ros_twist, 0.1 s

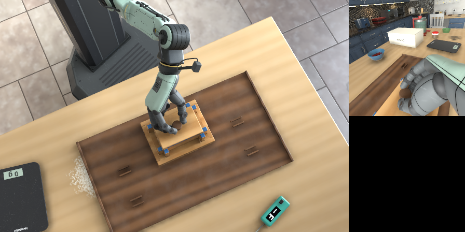R 581 -181 136, 65 -7 -76, -15 -99 -3, 22, tips 19 37 149, 31 76 150, 8 79 149, -13 52 67. Base. Camera 783 -400 1315, -18 19 -96, 72 69 0

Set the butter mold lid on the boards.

twist: {linear: {x: -0.001, y: -0.002, z: -0.019}, angular: {x: 0.00, y: 0.00, z: 0.00}}
gripper: {position: 0.007}
thumb: {thumb_x: 0.000, thumb_y: 0.000, thumb_z: 0.000}
index: {index_x: 0.000, index_y: 0.000, index_z: 0.000}
middle: {middle_x: 0.000, middle_y: 0.000, middle_z: 0.000}
ring: {ring_x: 0.000, ring_y: 0.000, ring_z: 0.000}
cmd_vel: {linear: {x: 0.000, y: 0.000}, angular: {z: 0.00}}
